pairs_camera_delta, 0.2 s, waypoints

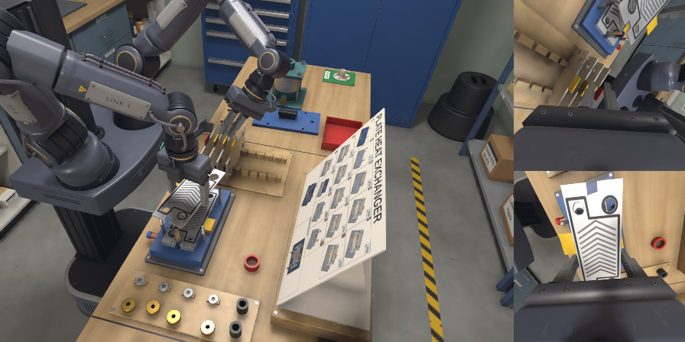R -163 54 848, -4 74 68, 91 31 -29, 79. L -82 -113 1000, -57 73 39, -74 -25 -62, 16. Base. Camera 756, 4 -74 -67

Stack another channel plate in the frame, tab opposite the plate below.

R: position x=-1 y=+9 z=+6 rotation rx=+0.5 ry=-7.4 rz=-6.7 grip=-10 | L: position x=+4 y=+2 z=+12 rotation rx=+2.3 ry=+15.9 rz=-0.2 | base forward=+0 left=+0 turn_left=+0.0
